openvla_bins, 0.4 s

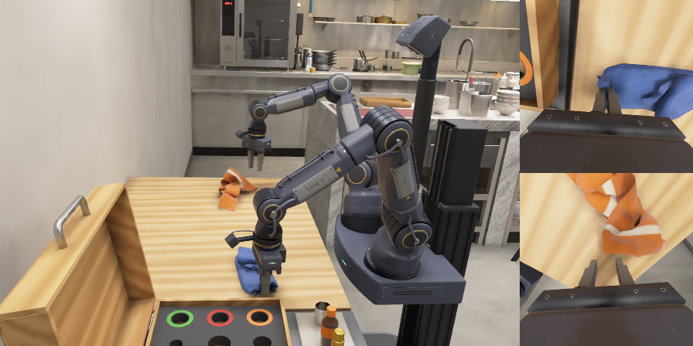R -19 -25 1682, -6 93 35, -75 -27 60, 34. L 11 283 1068, -5 93 36, -22 -36 91, 4. Base. Camera 1485, 3 -94 -33

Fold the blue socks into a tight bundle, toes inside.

128 128 128 128 128 128 79 126 105 129 115 129 126 0 128 128 128
